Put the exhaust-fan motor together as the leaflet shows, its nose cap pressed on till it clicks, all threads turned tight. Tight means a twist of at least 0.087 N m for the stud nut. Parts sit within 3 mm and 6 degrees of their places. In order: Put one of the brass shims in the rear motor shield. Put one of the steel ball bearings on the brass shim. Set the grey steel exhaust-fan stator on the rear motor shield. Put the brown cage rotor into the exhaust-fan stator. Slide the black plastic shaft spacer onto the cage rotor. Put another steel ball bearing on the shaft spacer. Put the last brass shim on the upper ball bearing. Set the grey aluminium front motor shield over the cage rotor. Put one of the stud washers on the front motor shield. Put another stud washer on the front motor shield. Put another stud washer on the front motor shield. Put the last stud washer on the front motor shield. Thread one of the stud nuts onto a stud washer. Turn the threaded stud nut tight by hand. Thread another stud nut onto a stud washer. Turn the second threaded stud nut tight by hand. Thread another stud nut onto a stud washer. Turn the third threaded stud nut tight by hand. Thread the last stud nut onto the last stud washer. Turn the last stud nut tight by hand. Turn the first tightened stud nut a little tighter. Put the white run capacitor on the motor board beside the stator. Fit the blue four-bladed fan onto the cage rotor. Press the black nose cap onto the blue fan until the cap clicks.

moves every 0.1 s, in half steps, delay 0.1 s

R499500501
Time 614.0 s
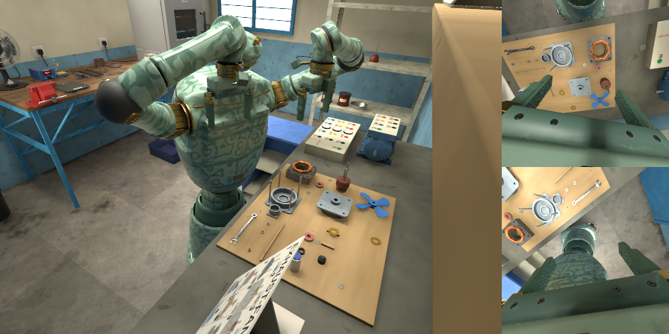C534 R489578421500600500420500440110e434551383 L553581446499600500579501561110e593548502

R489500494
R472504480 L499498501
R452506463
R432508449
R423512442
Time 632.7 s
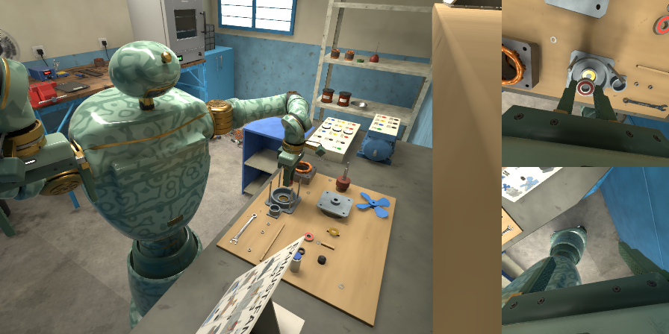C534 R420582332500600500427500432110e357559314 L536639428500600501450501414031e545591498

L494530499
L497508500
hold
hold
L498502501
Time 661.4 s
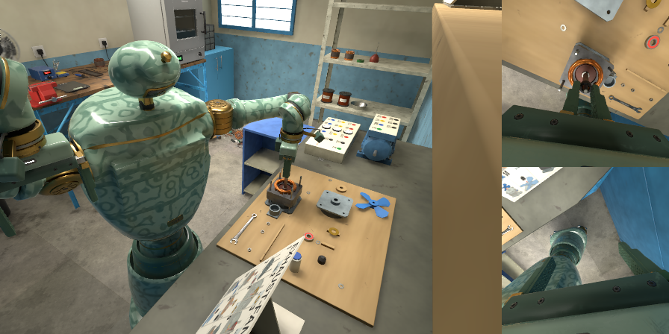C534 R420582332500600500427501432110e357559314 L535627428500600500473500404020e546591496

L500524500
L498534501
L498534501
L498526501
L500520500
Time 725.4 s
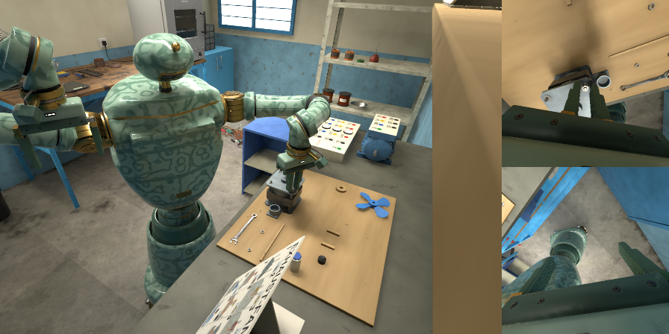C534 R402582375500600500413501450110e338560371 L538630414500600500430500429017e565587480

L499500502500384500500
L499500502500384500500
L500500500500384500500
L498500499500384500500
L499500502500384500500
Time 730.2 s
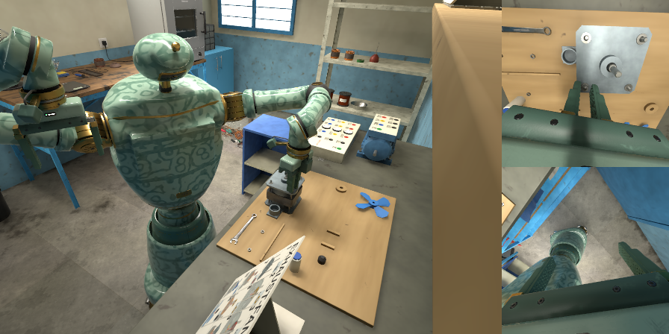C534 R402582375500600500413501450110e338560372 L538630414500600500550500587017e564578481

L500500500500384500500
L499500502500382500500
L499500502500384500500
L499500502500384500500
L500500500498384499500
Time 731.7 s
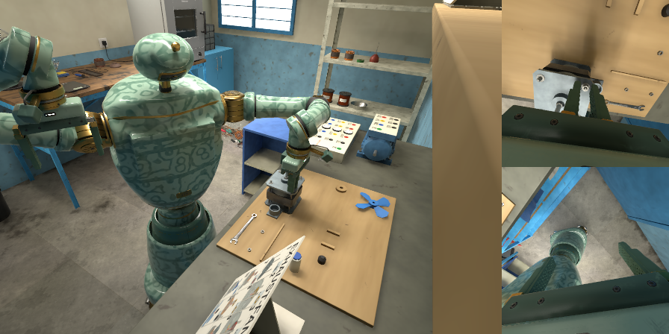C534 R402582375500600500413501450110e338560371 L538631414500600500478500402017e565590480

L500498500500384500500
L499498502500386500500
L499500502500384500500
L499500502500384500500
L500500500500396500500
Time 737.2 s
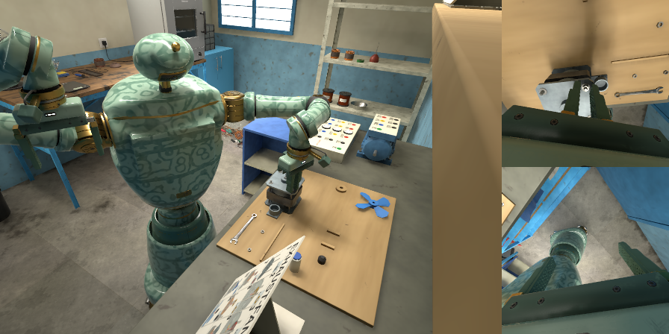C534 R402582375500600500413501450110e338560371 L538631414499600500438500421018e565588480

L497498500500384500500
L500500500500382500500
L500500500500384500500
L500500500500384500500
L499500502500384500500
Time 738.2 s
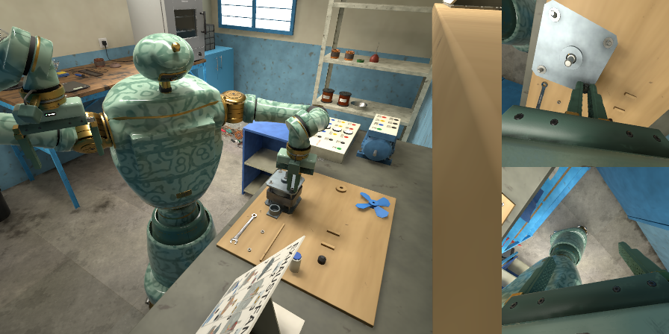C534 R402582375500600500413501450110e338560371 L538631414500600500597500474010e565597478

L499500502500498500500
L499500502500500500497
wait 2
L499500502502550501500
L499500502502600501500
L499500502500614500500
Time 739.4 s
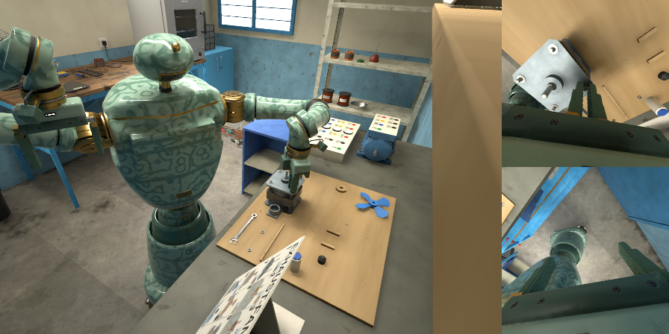C534 R403582375500600500413500450110e338560371 L538631414500600500494500400009e565589480

L499500502500616500500
L499500502500616500500
L499500502500616500500
L499500502500616500500
L499500502500616500500
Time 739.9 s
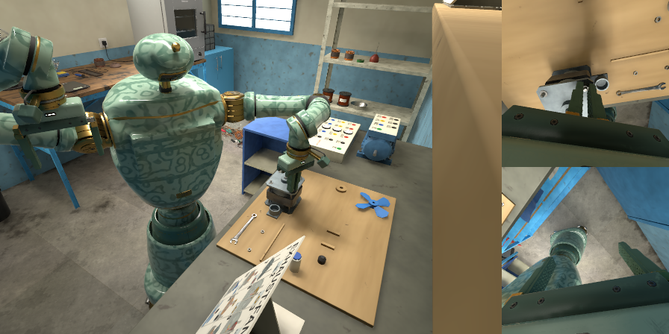C534 R402582375500600500413501450110e338560371 L538631414500600500408500461009e565585480

L499500502500616500500
L499500502500616500500
L499500502500616500500
L499500502500616500500
L499500502501616498500
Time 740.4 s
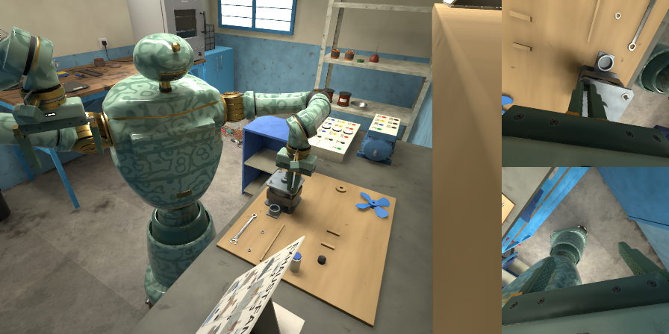C534 R403582375500600500413501450110e338560371 L538631414500600499424500565009e565582481

L499500502503616500500
L499500502502616501500
L499500502502616501500
L500500503500614500500
L500500503500604500500
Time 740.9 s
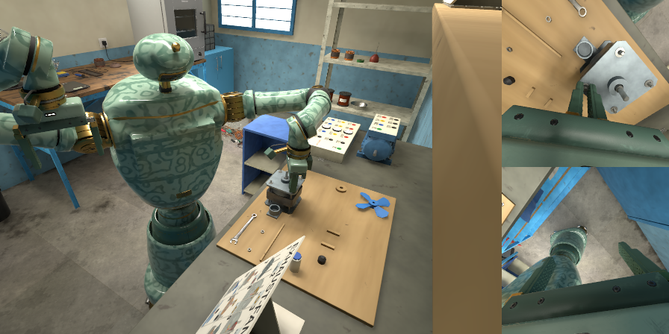C534 R403582375500600500413501450110e338560371 L538631414500600500525500597009e564579481

L500500503502588501508
L499500502502552501500
hold
hold
hold
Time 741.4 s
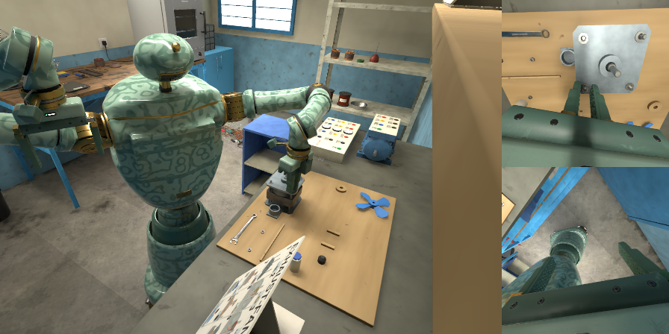C534 R402582375500600500413501450110e338560371 L538631414499600500570500571017e564578481

hold
L502500501500452500500e498494499
L502500501500402500500
L500498500498384499500
L500500500498384499500
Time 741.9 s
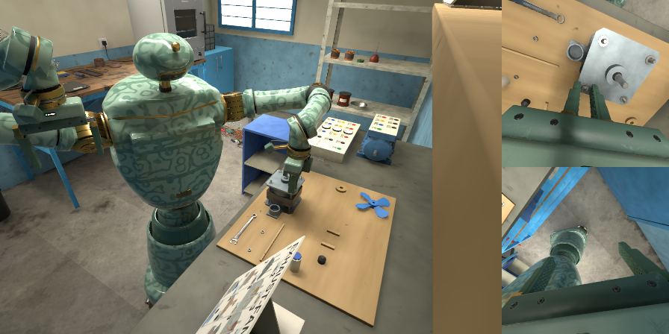C534 R402582375500600500413501450110e338560371 L538631414500600500519500598017e564578481

L499500502500384500500
L499498502500384500500
L499498502500384500500
L500500500500384500500
L500500500500384500500
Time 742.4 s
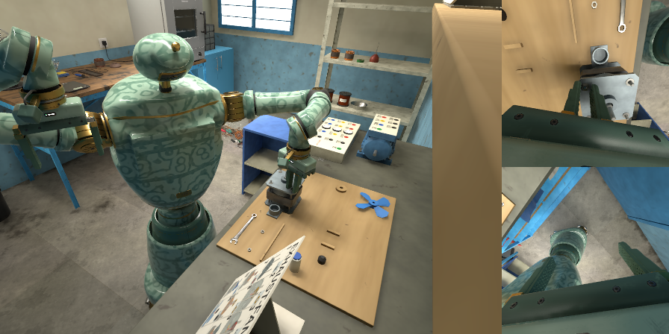C534 R402582375500600500413501450110e338560371 L538631414499600500414499551017e565582481

L498500499498384499500
L499500502498384499500
L499498502500384500500
L499498502500384500500
L500500500500386500500
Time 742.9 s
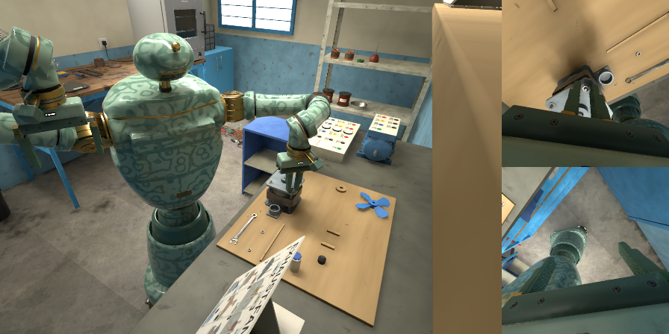C534 R402582375500600500413501450110e338560371 L538631414500600500411500455017e565586480

L500500500500386500500
L499500502500384500500
L499500502501384498500
L500500500501384498500
L498500499500382500500
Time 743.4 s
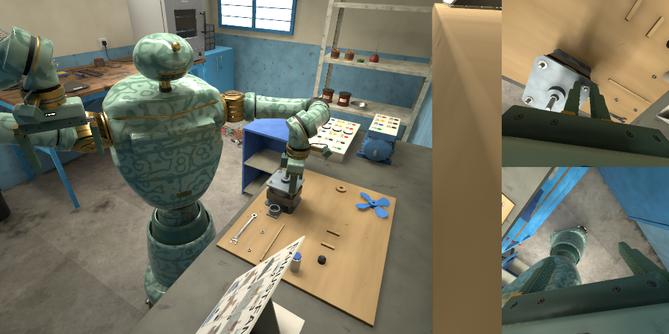C534 R402582375500600500413501450110e338560371 L538631414500600500501500400017e565591479

L499500502500384500500e500512497
L499498502500386500500
L499498502500386500500
L500500500500396500500
L500500500500412500490
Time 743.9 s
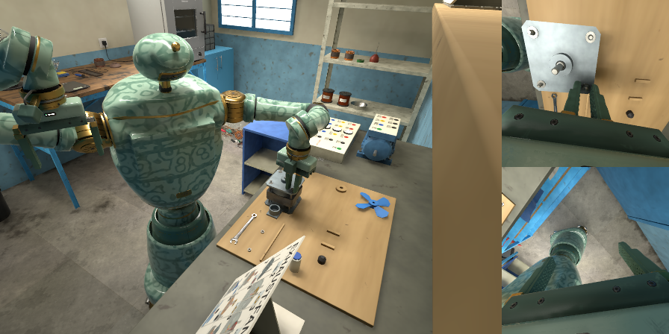C534 R402582375500600500413501450110e338560371 L538631414500600500588500453017e565595478

L499500502500448500500
L499500502
L499500502500498500500
hold
hold
L499500502500548500500
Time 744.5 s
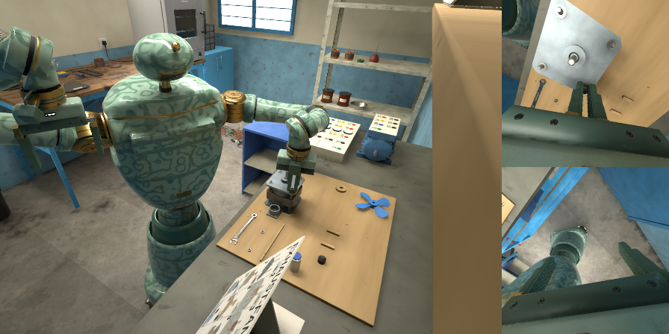C534 R403582375500600500413501450110e338560371 L538631414500600500597500475010e565596478

L499500502500594500500
L499500502500610500500
L499500502500610500500
L499500502500612500500
L499500502500610500500
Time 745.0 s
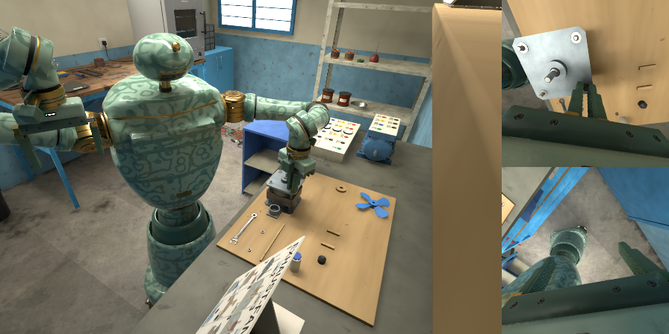C534 R403582375500600500413500450110e338560371 L538631414500600500542500409010e565592479

L499500502501610498500
L499500502501610498500
L500500500500610500500
L500500500502612501500
L500500500500610500500
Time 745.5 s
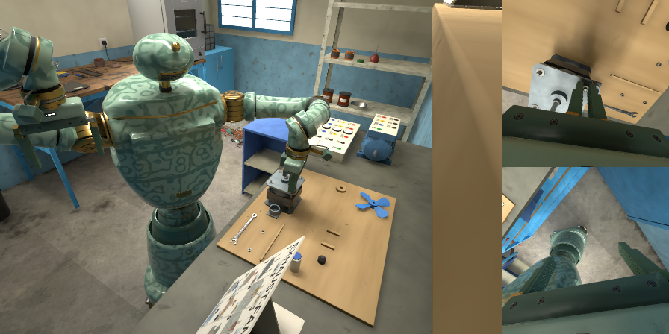C534 R402582375500600500413500450110e338560371 L538631414500600500442500419010e565587480

L500500500500610500500
L500500500500610500500
L500500500500608500500
L500500500500594500500
L500500500500574500508
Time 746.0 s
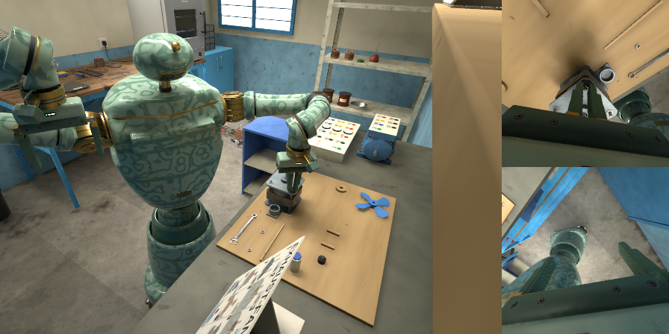C534 R402582375500600500413501450110e338560371 L538631414500600500400500508010e565584481

L500500500500542500500
hold
L499498502
hold
hold
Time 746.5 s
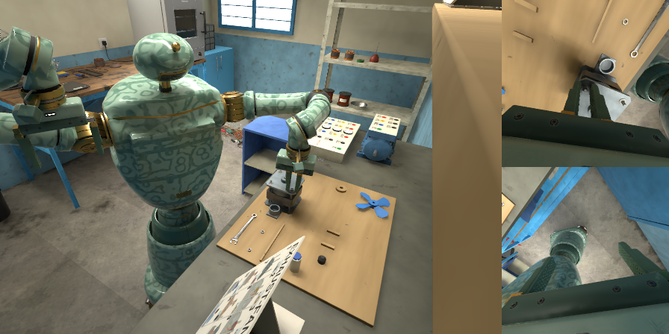C534 R402582375500600500413501450110e338560371 L538631414500600500406500534018e565583481

hold
L500470500
L495444496500492500500
L479464481500466500500
L463502463500438500500
L454532452500424500500
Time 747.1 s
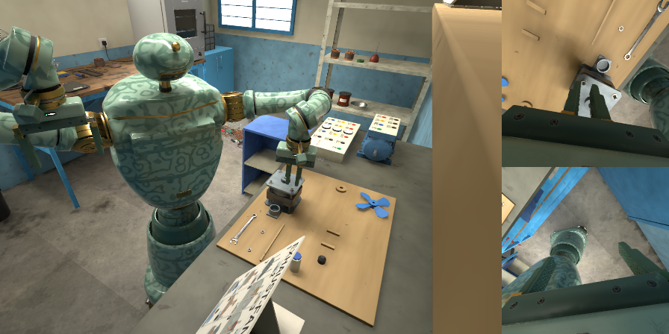C534 R402582375500600500413500450110e338560372 L535624411500600500401500516018e564581474

L452548450500420500500
L451554452498418499500
L451556452497416500500
L450558451497416500500
L452556455500422500500
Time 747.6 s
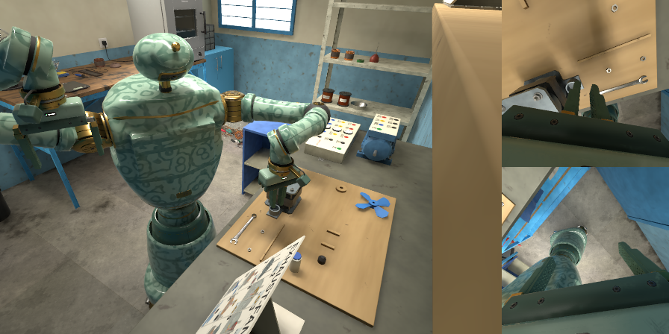C534 R402582375500600500413500450110e338560371 L522638397500600500419500442018e559592456

L461550465498438499500
L476542476497458500500
L489524489497478500500
L495506496
hold
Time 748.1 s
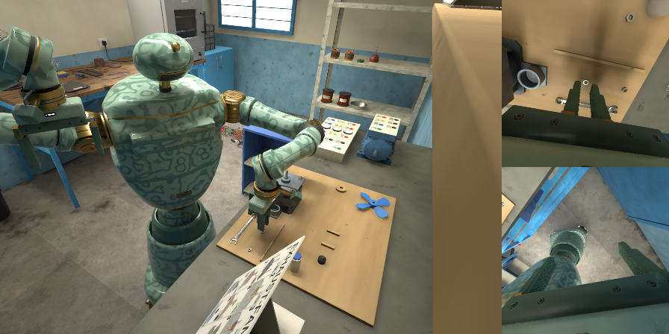C534 R403582375500600500413500450110e338560371 L515648390500600500450500413018e555600449

hold
L500510503500500500500
L500522503
L500522503
L502516501
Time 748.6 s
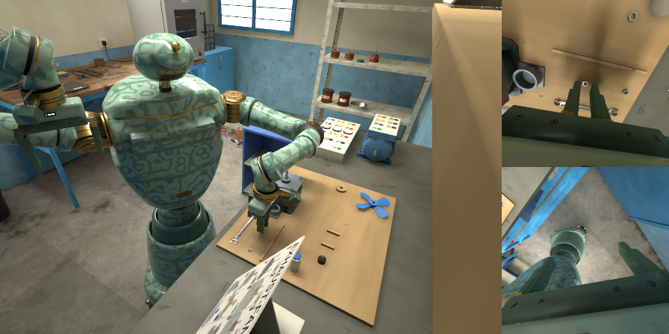C534 R402582375500600500413501450110e338560371 L515652390500600500450500413018e555602450

L500510500
L499508502
hold
hold
L500500500500500500490
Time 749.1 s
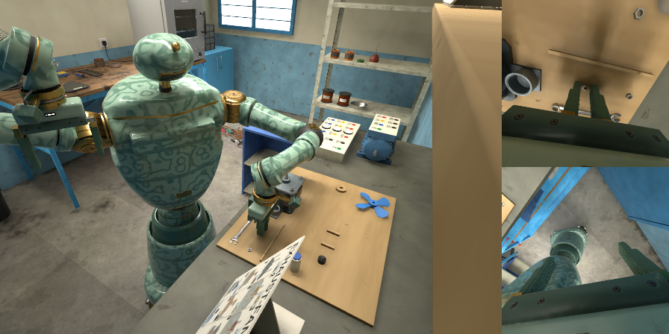C534 R402582374500600500413501450110e338560371 L515654390500600500450500413018e555603450

hold
hold
hold
L499500502500500500497
L499500502500500500504
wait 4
L504470511500488500500
L509442525500474500500
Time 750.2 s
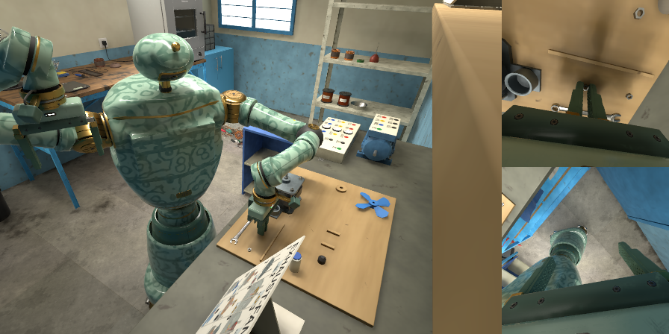C534 R402582374500600500413501450110e338560371 L515653391500600500451500413009e555602451

L516428548500450500500
L523424568500430500500
L525424575502420501500
L525424578502418501500
L525432578503416500500
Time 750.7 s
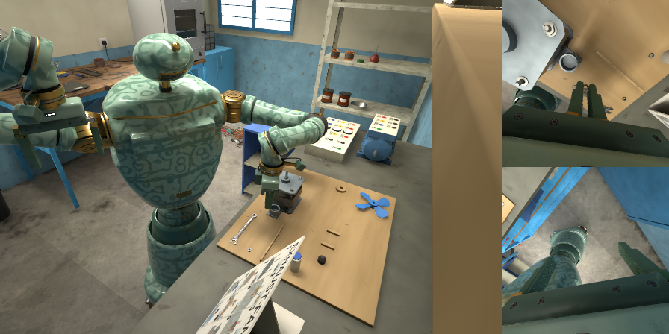C534 R403582375500600500413501450110e338560371 L520634406500600499507499400009e562595465

L526440581503416500500
L526446581502418501500
L527454579502416501500
L527478579502414501500
L524504577502420501500
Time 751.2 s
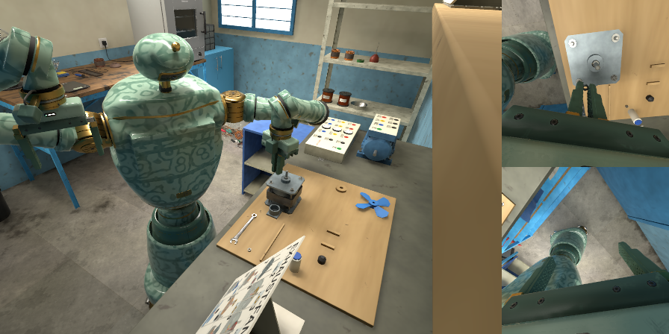C534 R402582375500600500413501450110e338560371 L528619428500600499576499435009e565592486

L519522563502436501500
L514528544503454500500
L506518522503476500500
hold
L500500500
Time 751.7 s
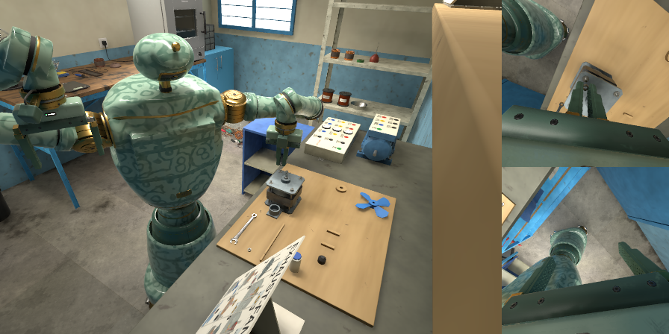C534 R402582375500600500413501450110e338560371 L531624440500600500597500474009e565595498

hold
hold
hold
L499502502
L499506502
L502510501
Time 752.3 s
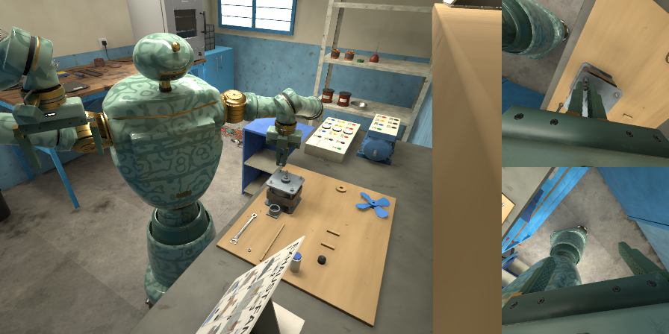C534 R402582375500600500413501450110e338560371 L531625440500600500597500474009e565595498

L502512501
L502510501
L500510500
L499510502
L499510502
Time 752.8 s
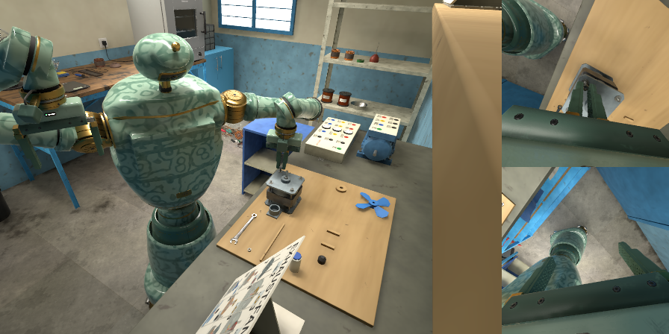C534 R402582375500600500413501450110e338560371 L532628440500600500597500474009e564597500

L499510502
L500510500
L500508500
hold
hold
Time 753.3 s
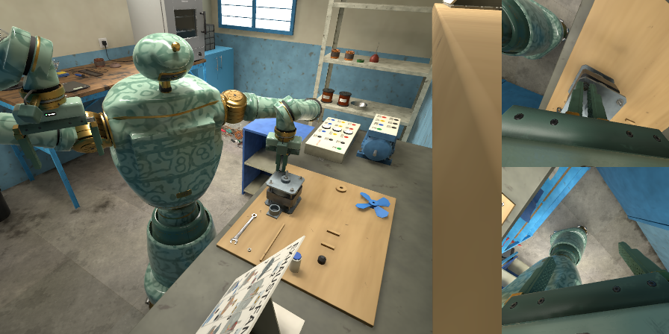C534 R402582375500600500413501450110e338560371 L532630440500600500597500474009e564597500

L499502502499550502500
L499502502499598502500
L499502502500614500500
L499502502501616498500
L499502502500618500500
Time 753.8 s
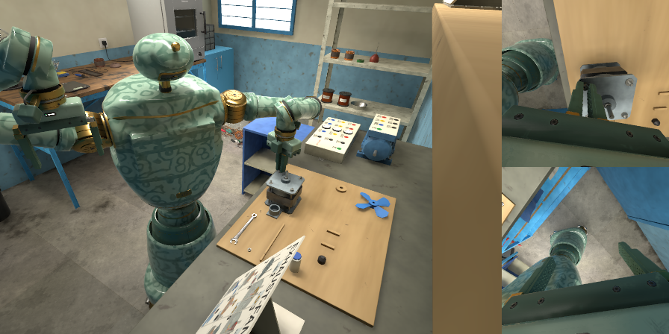C534 R402582375500600500413501450110e338560371 L532630440500600500539500408009e564595501

L499502502500618500500
L500502503500618500500
L502502501500616500500
L502502501500618500500
L502502501500618500500
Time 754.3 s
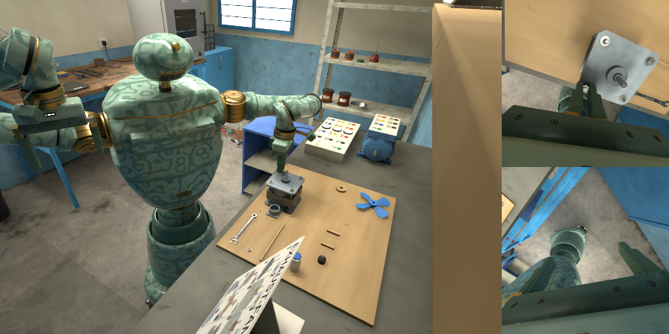C534 R402582375500600500413501450110e338560371 L532630440500600500443500418009e564593502

L502502501500618500500
L500502500500618500500
L500502500500616500500
L500502500500618500500
L500502500500618500500
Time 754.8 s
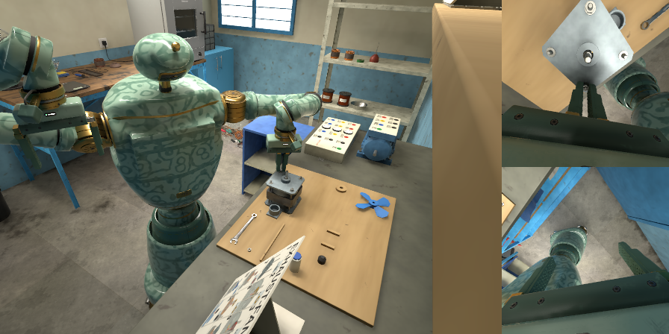C534 R402582375500600500413501450110e338560371 L532630440500600500403500526009e564592503

L500502500500618500500
L500502500500618500500
L500502500500618500500
L500502500502618501500e501488506
L500502500502618501500
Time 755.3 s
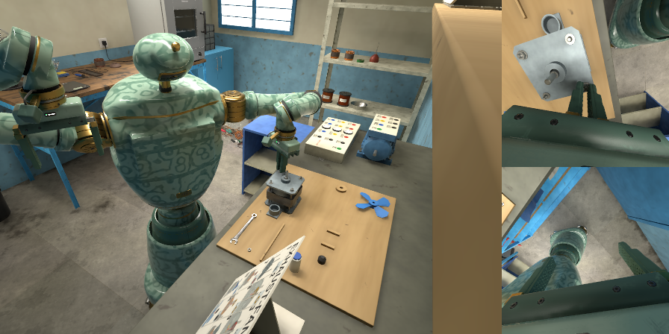C534 R402582375500600500413501450110e338560371 L532630440500600500471500596009e564589503

L500502500500616500500
L500502500500614500500
L500502500500604500500
L500502500502588501510
L500502500502554501508
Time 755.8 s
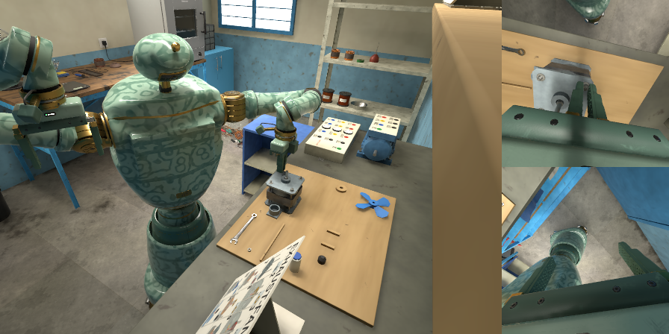C534 R402582375500600500413501450110e338560371 L532630440500600500565500576018e564588503

hold
hold
hold
hold
L499498502500452500500
L499498502498402499500
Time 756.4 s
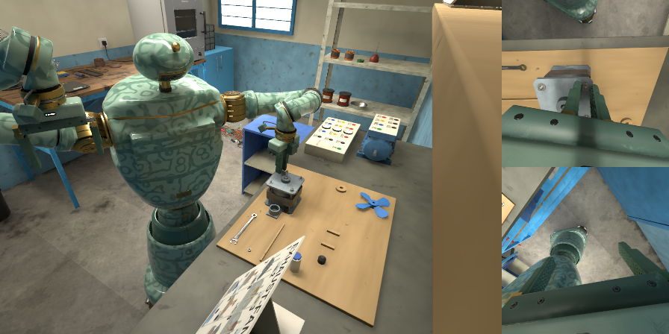C534 R402582375500600500413501450110e338560371 L532631440499600500560500580017e564588503

L499498502498384499500
L499498502500384500500
L500500500500384500500
L500500500500382500500
L500500500500384500500
